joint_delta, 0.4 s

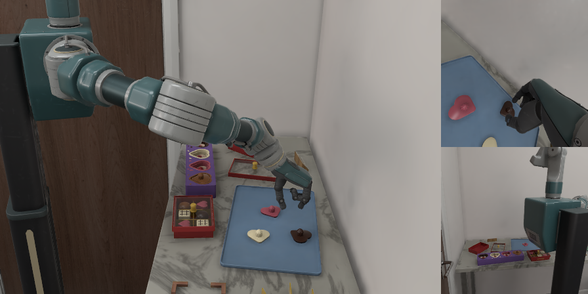R joints 92 61 -120 106 -139 50 -100, 558 -273 86, -1 -2 -100, 98 -19 0, 17, tips 15 24 124, 15 69 125, 7 43 74, -10 40 66, -22 39 59. Torso joints 811. Base. Camera 97 -1210 716, 25 87 -42, 96 -27 1

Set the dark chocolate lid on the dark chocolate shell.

R462489499427486438489499t500500500i500500500m500500499r500500500l500500500 B500500500
